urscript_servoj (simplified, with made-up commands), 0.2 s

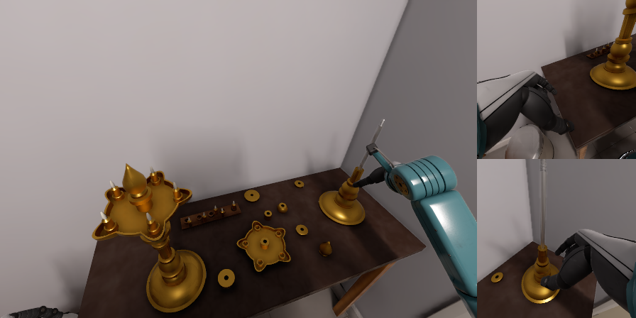R joints 3 37 24 126 12 -91 86, 448 -508 201, 54 9 -83, 17 -99 0, 37, tips 15 11 124, 15 83 125, 6 43 72. L joints -23 41 18 125 65 -55 13, 363 304 82, -1 -49 -87, -100 2 0, 48, tips 15 -4 125, 15 -90 126, 6 -44 74. Torso joints 280. Base. Head -18 38. Camera 160 -27 608, 75 -24 -62, -31 -95 0
right: servoj([0.0508, 0.6539, 0.4224, 2.2062, 0.2102, -1.5941, 1.5071])
right: rq_move(155)
right: set_thumb([0.015, 0.011, 0.124])
right: set_index([0.015, 0.083, 0.125])
right: set_middle([0.006, 0.043, 0.072])
left: servoj([-0.3935, 0.7176, 0.3179, 2.1747, 1.1388, -0.9525, 0.2313])
left: rq_move(129)
left: set_thumb([0.015, -0.004, 0.125])
left: set_index([0.015, -0.090, 0.126])
left: set_middle([0.006, -0.044, 0.074])
set_torso([0.280])
set_base([0.000, 0.000, 0.0000])
set_head([-0.3128, 0.6631])

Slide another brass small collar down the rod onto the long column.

right: servoj([0.1748, 0.6472, 0.2013, 2.1964, 0.1005, -1.7307, 1.5570])
right: rq_move(153)
right: set_thumb([0.015, 0.010, 0.124])
right: set_middle([0.006, 0.044, 0.074])
left: rq_move(128)
set_base([0.000, 0.000, -0.0002])
